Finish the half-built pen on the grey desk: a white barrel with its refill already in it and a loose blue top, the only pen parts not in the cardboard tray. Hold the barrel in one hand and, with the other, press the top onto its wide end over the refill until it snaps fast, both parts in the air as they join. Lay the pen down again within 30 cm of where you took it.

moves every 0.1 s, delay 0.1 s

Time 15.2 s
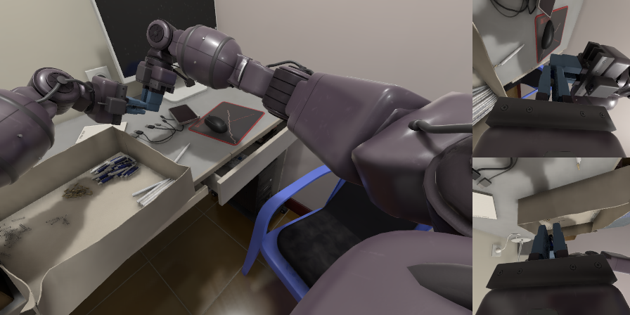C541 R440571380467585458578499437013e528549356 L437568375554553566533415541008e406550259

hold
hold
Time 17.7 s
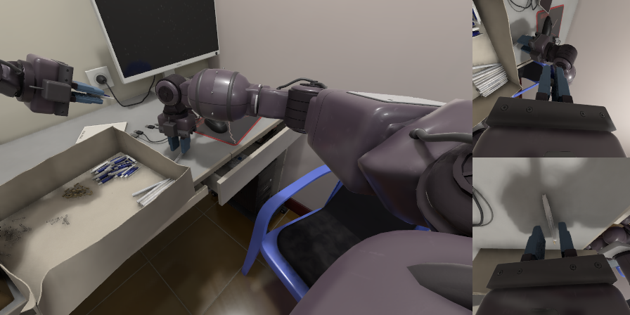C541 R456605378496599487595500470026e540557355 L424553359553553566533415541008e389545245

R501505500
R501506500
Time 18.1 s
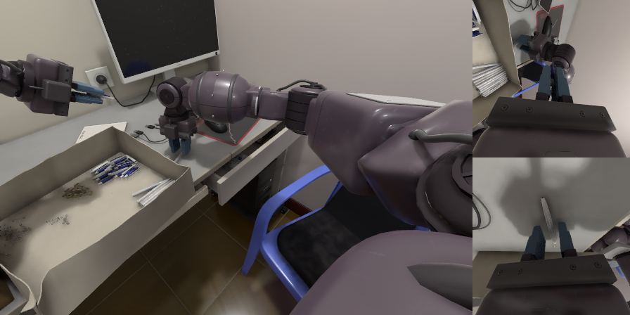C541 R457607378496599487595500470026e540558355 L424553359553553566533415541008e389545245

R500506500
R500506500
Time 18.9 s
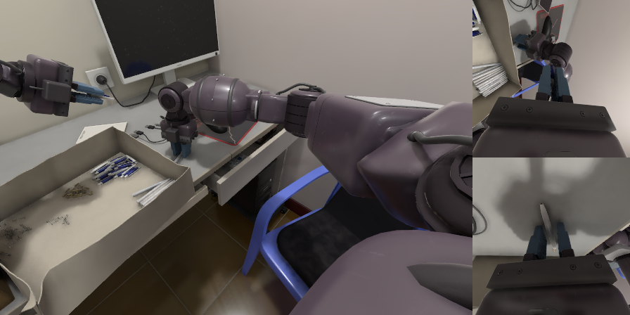C541 R457609378496599487595500470021e540559354 L424553359553553566533415542008e389545245

hold
hold
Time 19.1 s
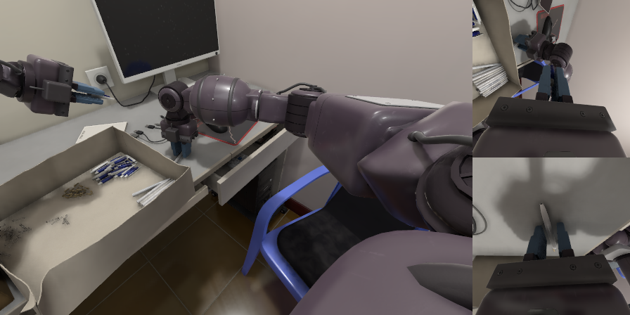C541 R457609378496599487595500470021e540559354 L424553359553553566533415541008e389545245

hold
R500500500500500500479
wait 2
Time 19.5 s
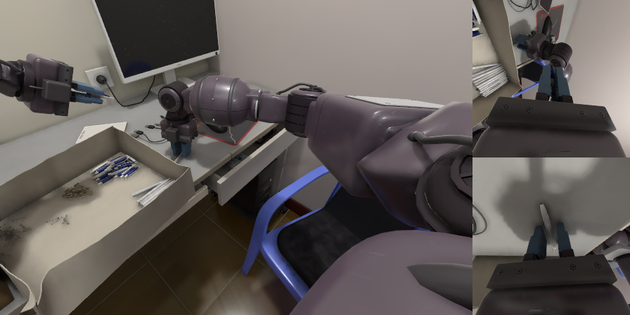C541 R457609378496599487595500470021e540559354 L424553359553553566533415541008e389545245

hold
hold
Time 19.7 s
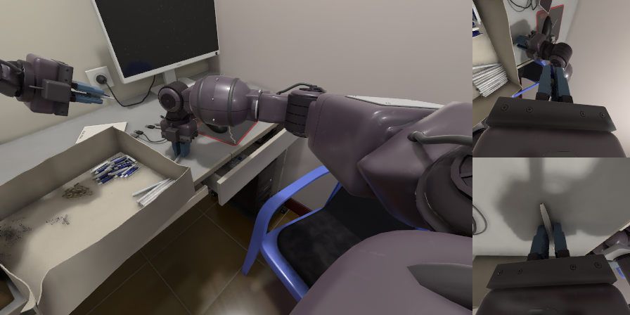C541 R457609378496599487595500470008e540559354 L424553359553553566533415541008e389545245

hold
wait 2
R499495500
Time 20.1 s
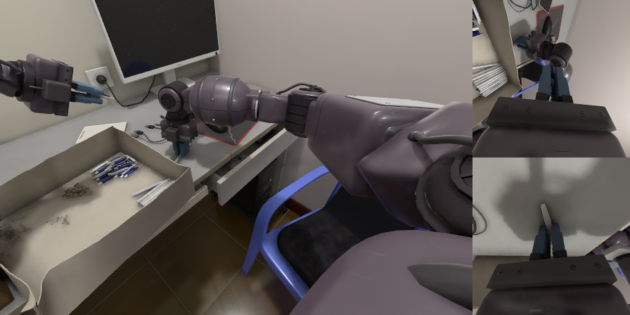C541 R457609378496599487595500470008e540559354 L424553359553553566533415541008e389545245

R499489500
R499478503500500501500
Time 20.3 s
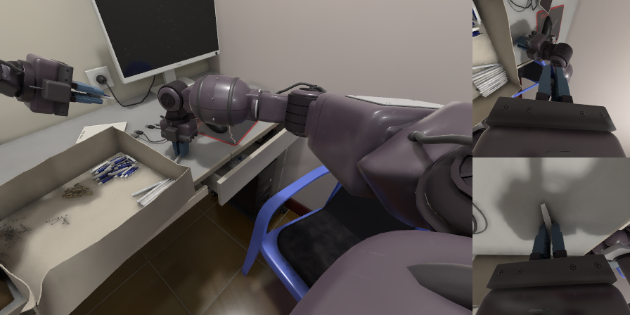C541 R457607378496599487595500470008e540558355 L424553359553553566533415541008e389545245

R499470506498501501500
R497462514491505505500
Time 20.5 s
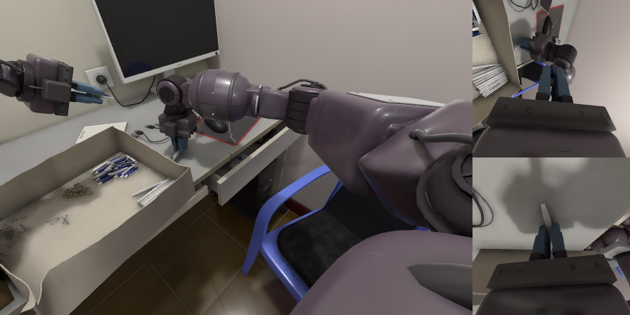C541 R456601379495599486595501470008e540556355 L424552359553553566533415541008e389545245

R493458521483508509500 L500501500
R489460528477510513500 L502503503
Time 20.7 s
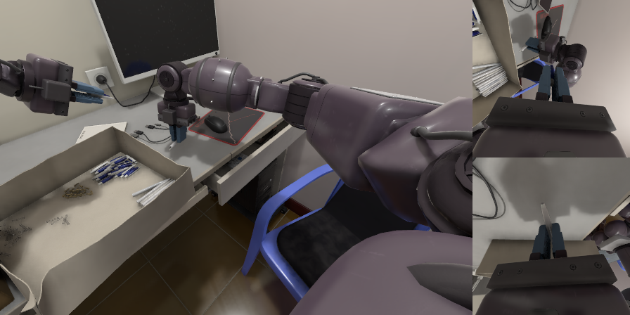C541 R455593383488596475593502464008e538554356 L424553359553553566533415541008e389545245

R485465529476511516500 L505506506
R484474522478510515500 L509511512
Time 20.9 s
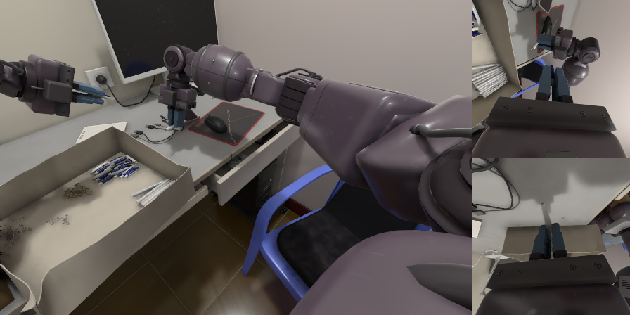C541 R452585389475588460590505456008e533552356 L425554360553553566533415541008e390545246

R485481513483509513500 L514516517
R488487504490505508500 L519522523
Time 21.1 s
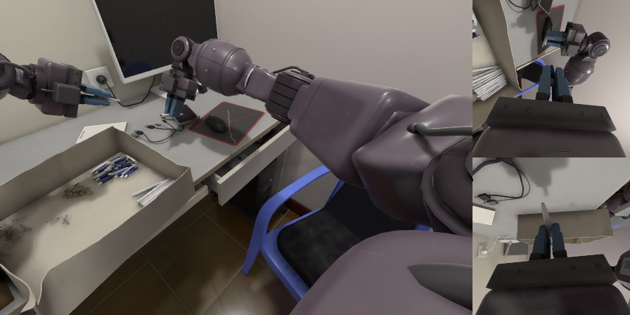C541 R449581392464580451586508450008e528551355 L428557363554553566533415541008e393547249

R492491499 L521525526
R495495498 L521524524
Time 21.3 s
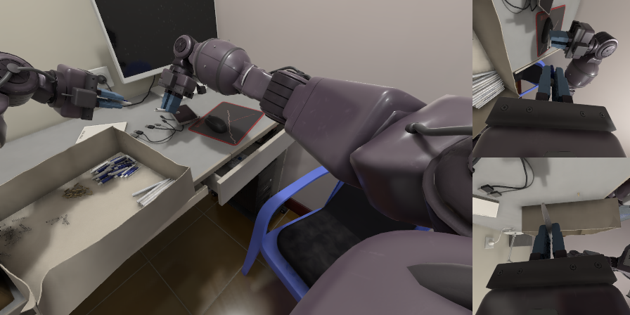C541 R447579392461577449585509448008e527551355 L432562369554553566533415541008e398548253

R498499498500501500500 L517520520
L511514514
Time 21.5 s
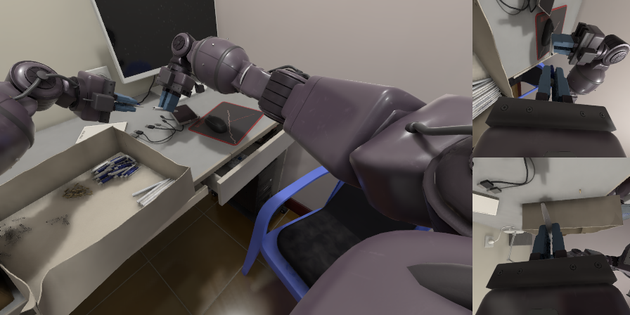C541 R447578392461577449585509448008e526551355 L436566373554553566533415541008e403550257

L507508509
L503503503
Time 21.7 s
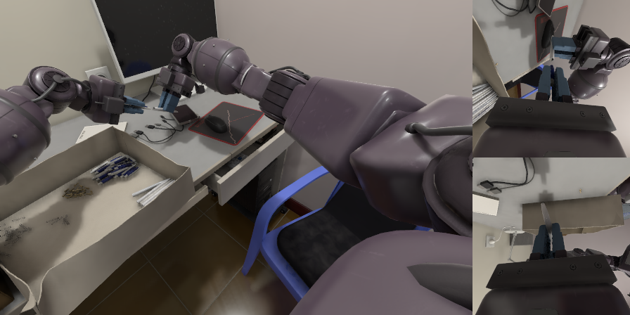C542 R447579392461577449585509448008e527551355 L437568375553553566533415541008e406550259

R500499500
L500501500
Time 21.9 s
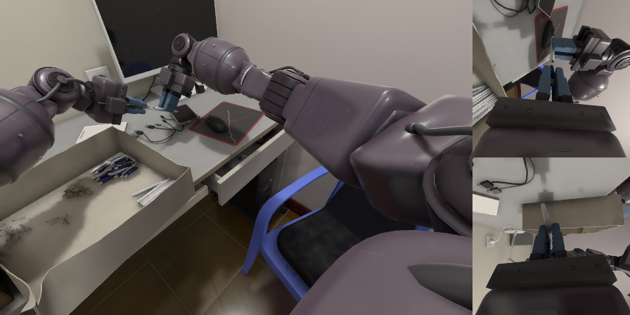C541 R447578392461577449585509448008e527551355 L438568375553553566533415541008e406550259

hold
hold
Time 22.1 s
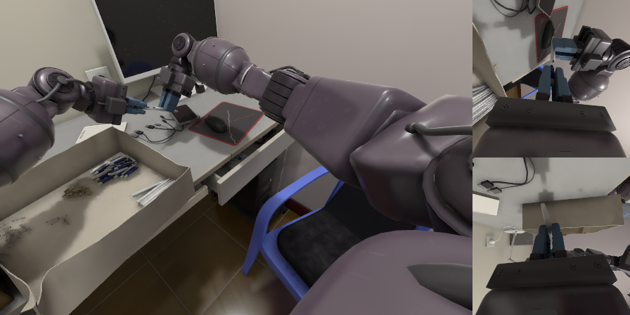C541 R447578392461577449585509448008e527551355 L438568376553553566533415541008e406550259

R500500500
hold
R499499499500499500500
R497498498 L500500500
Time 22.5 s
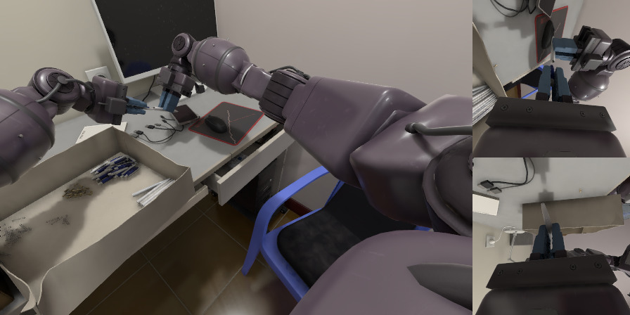C541 R447578392461577449585509448008e526551355 L437568376553553566533415541008e406550259

R496497497
R497498496
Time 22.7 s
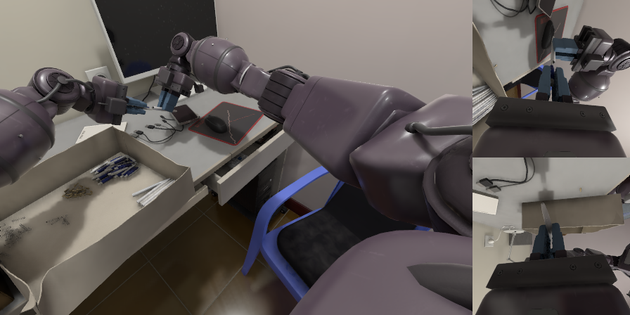C541 R446578391461577449585509448008e526551355 L437568376553553566533415541008e406550259

R498498497
R499498498
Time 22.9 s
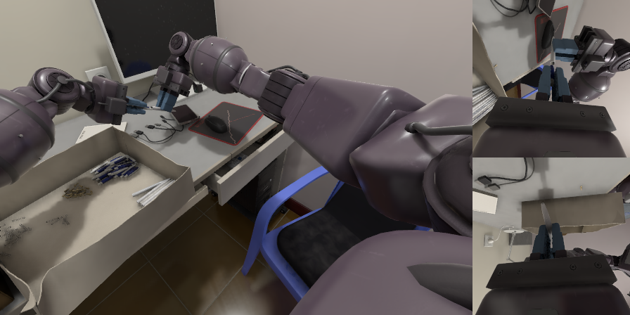C541 R445577390461577449585508448008e526551355 L437568375553553566533415541008e406550259

R499498499
R499499499
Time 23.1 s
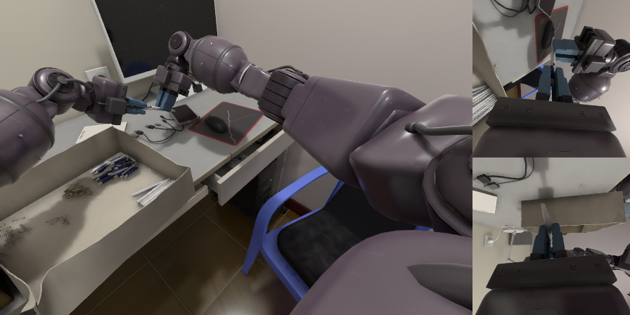C541 R445577390461577449585509448008e526551355 L437568375553553566533415541008e406550259

R499500499
R498501498
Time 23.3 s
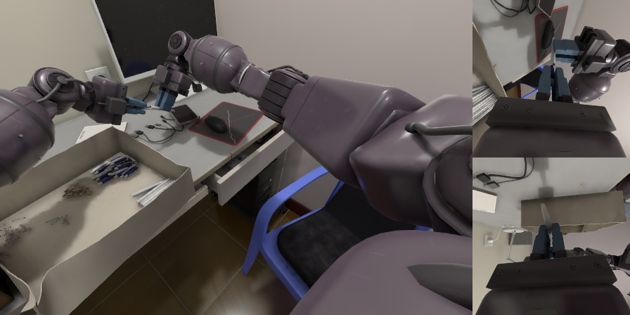C541 R445577390461577449585509448008e526551355 L437568375553553566533415541008e406550259

hold
hold
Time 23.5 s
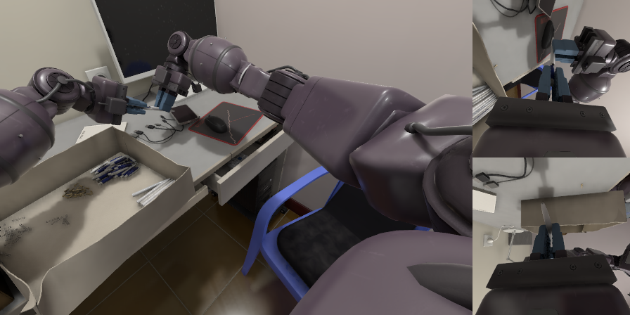C541 R445577389461577449585509448008e526551355 L437568375553553566533415541008e406550259

R499499499
R499498498
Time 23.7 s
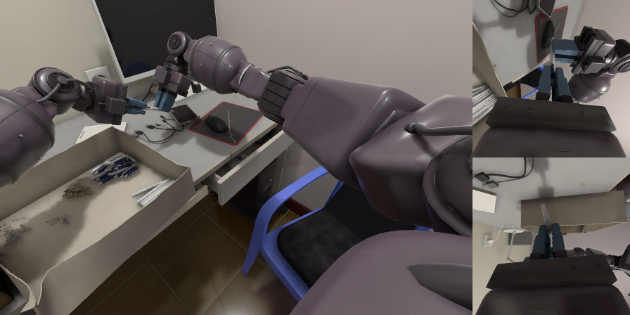C541 R445577389461577449585508448008e526551355 L437568375553553566533415541008e406550259

R499498497
R501499498
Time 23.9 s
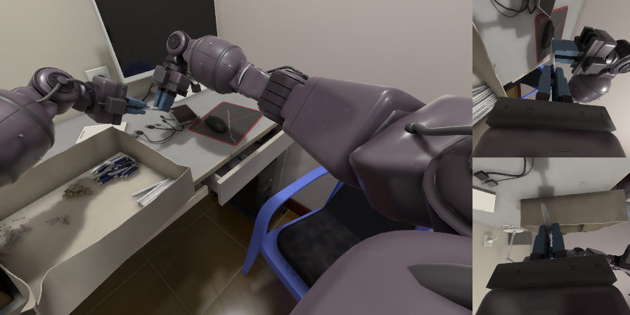C541 R444576389461577449585508448008e526551355 L437568376553553566533415541008e406550259

R501500498
R502500498
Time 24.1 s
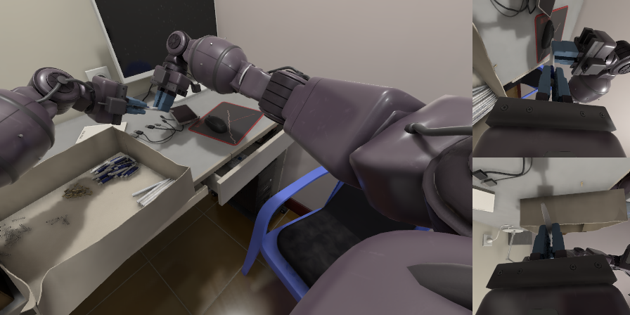C541 R444576388461577449585508448008e527551355 L438568375554553566533415541008e406550259

R502500498499502498500
R503500498498504497500
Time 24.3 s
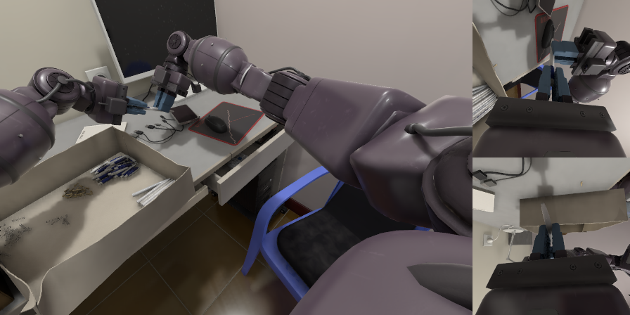C541 R445576388461577449584507447008e527552355 L438568375554553566533415541008e406550259

R502500497497505497500
R502500497497505497500e507499502
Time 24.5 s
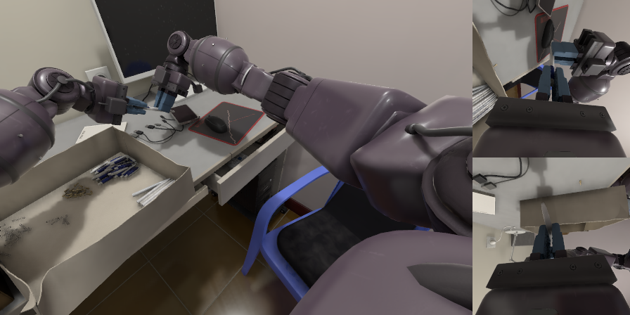C541 R445576388461577449582505443008e528552355 L438568375554553566533415541008e406550259

R501499497497506497500
R500499498498505497500
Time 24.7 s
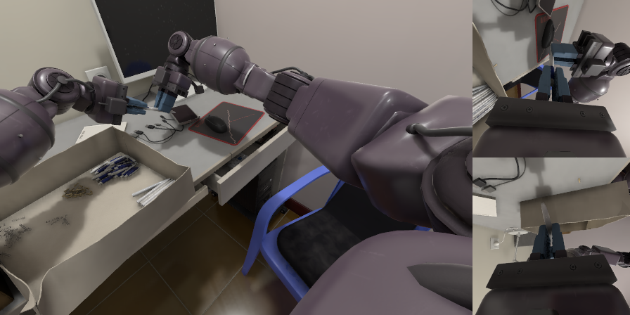C541 R445576387460577449580502440008e530551355 L438568375554553566533415541008e406550259

R500499498499503498500
hold
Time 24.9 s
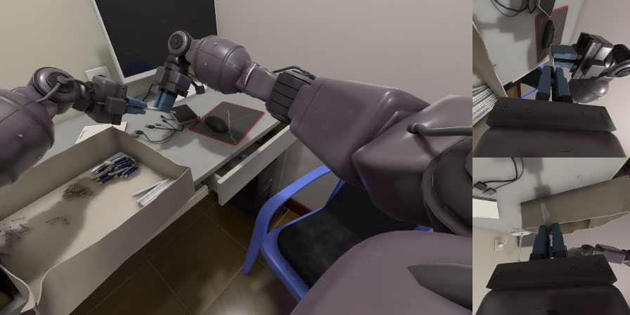C541 R445576387460577450578500438008e530551355 L438568375553553566533415541008e406550259

hold
hold
L502502503
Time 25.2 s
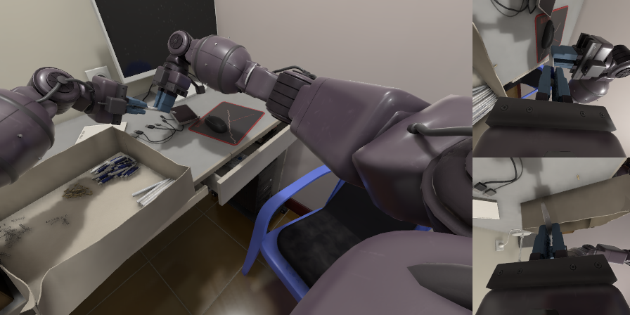C541 R445576387460577450578500437008e530551355 L438568375554553566533415541008e406550259

L504503505
L505504506
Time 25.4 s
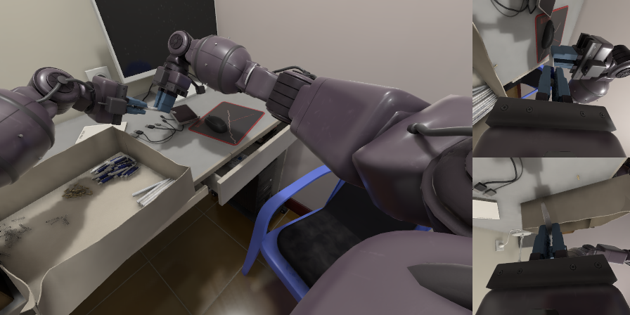C541 R446576387460577450578499437008e531551356 L438568376554553566533415541008e407550260

L505505506
L505505506
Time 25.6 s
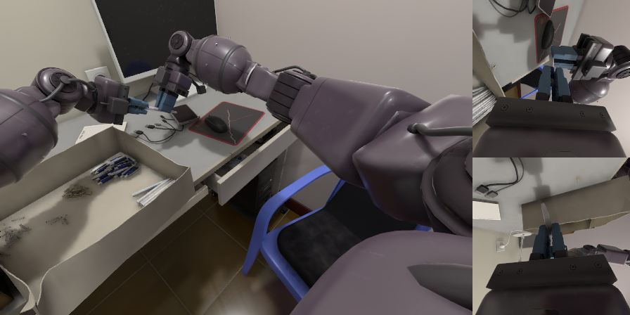C541 R446576387460577450578499437008e531551356 L438569376554553566533415541008e408550260

L506506507
hold
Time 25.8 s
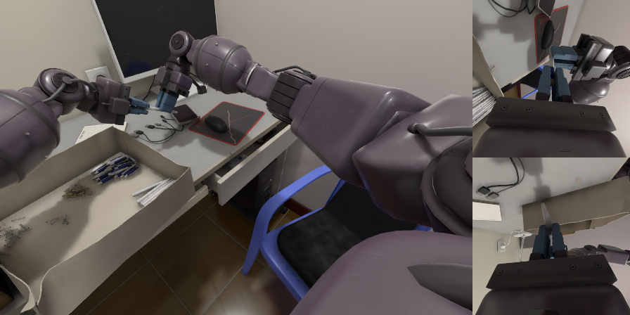C541 R446576388460577451577499436008e531551356 L439569377554553566533415541008e409550261

hold
R495496494499498502500 L505505505
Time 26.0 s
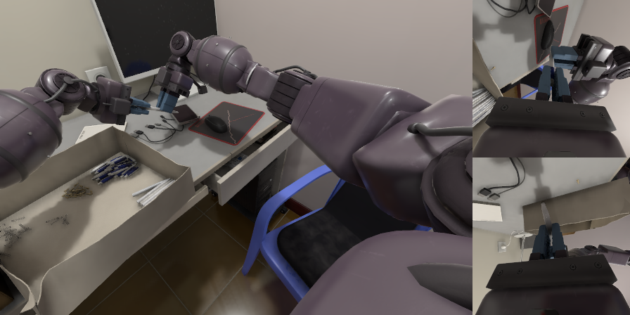C541 R447577388460578451577499436008e531551356 L439569377554553566533415541008e409550261

hold
L505504504
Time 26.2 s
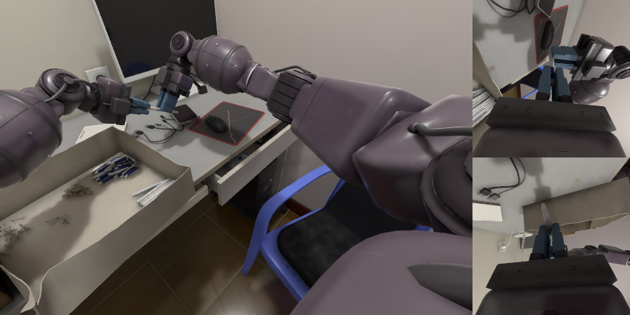C541 R447577388460577451577499436008e531551356 L439569377554553566533415541008e409550261

R495496493 L502502501
L500500499
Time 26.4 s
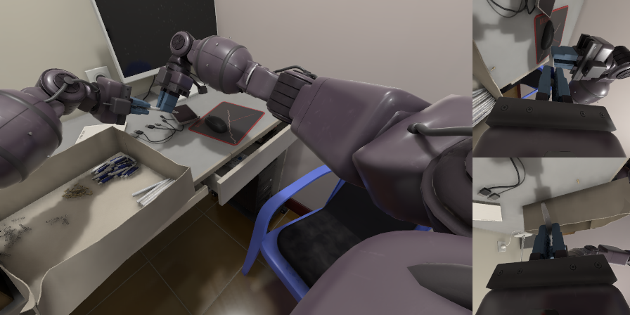C541 R446576388460577451577499437008e531551355 L439569377554553566533415541008e408550261

L498498497
L497497496
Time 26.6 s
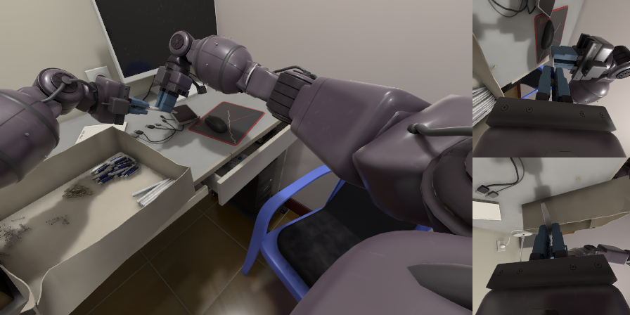C541 R446576387460577450578500437008e531551355 L438569376554553566533415541008e407550260

L497497497
hold
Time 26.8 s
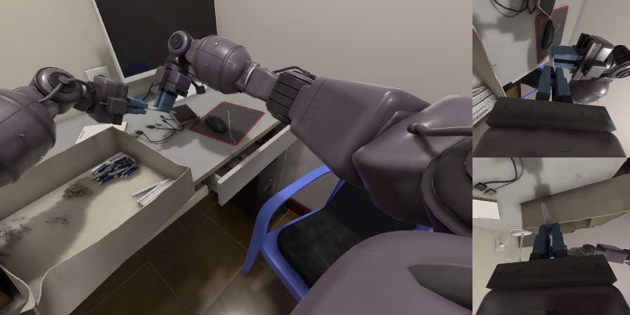C541 R445576387460577450578500437008e531552355 L438568375553553566533415541008e406550259

hold
R501501501
L499499499500500500525
L500500500
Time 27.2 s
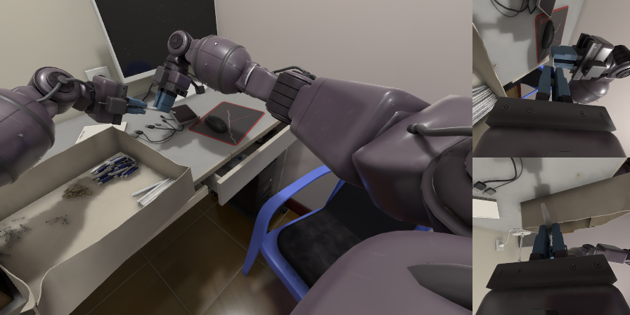C541 R445576387460576450578500437008e530552355 L438568375553553566533415541008e406550259

hold
hold
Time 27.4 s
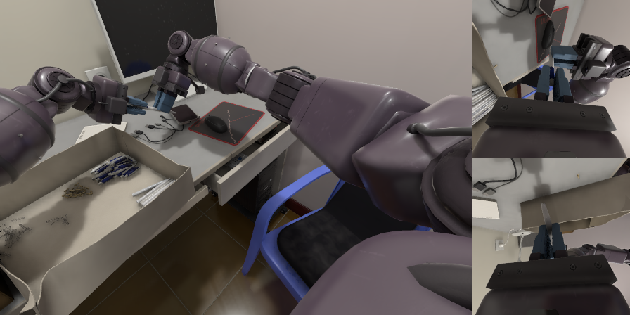C541 R445576387460576450578500438008e530552355 L438568376553553566533415542025e406550259

hold
hold
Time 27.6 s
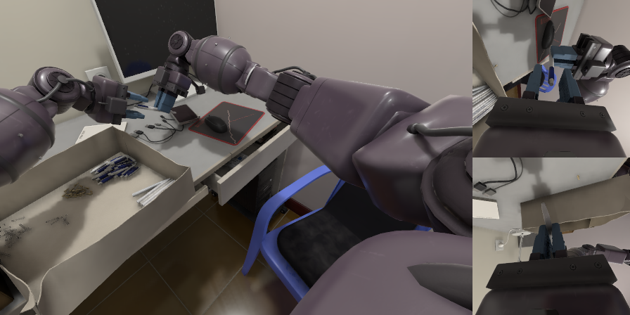C541 R445576387460576450578500438008e530552355 L438568375553553566533415541033e406550259

hold
L498498498
L495495494
R503502502 L491490489
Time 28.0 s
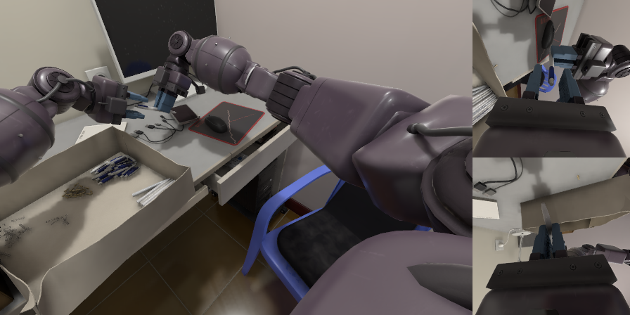C541 R445576387460576450578500438008e530552355 L437568375553553566533415542033e405550258

R506506504501502499500 L487486484
R509510505506507495500 L483480480
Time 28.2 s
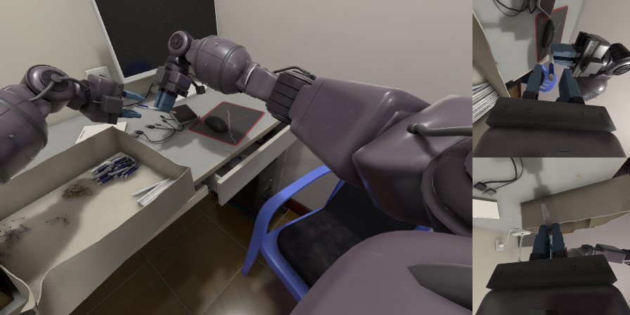C541 R446576387460577450578500438008e531552356 L435565372553553566533415541033e401549256

R510512503511513490500 L479477476
R512515499514519485500 L478474473
